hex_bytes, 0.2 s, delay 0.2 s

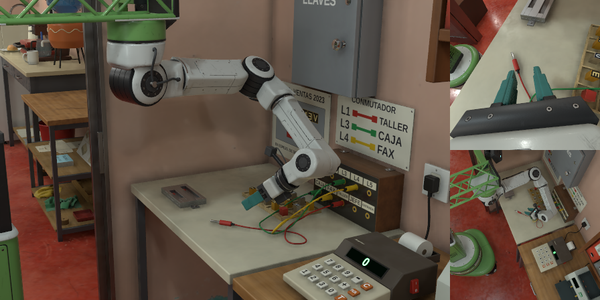R 75 588 1547, -65 63 42, 54 0 84, 33. Base. Camera 664, 0 27 96, 100 0 0

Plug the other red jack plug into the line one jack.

8107CC8568827FE798A6E800800800
